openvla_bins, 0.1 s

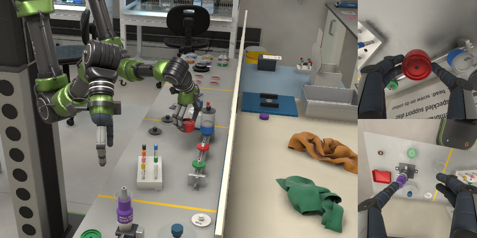R -189 79 1014, -3 90 43, -8 -43 90, 74, tips 0 -46 146, 12 45 147, -12 45 147. L 31 16 1512, -3 90 44, 69 -29 66, 50, tips 0 34 145, 12 -33 146, -12 -34 147. Base. Camera 1622, 3 -90 -43

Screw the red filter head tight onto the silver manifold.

128 128 128 128 128 128 150 128 128 128 128 128 128 128 128 128 139 124 119 128 127 128 71 128 128 128 128 128 128 128 128 128 128 128 128
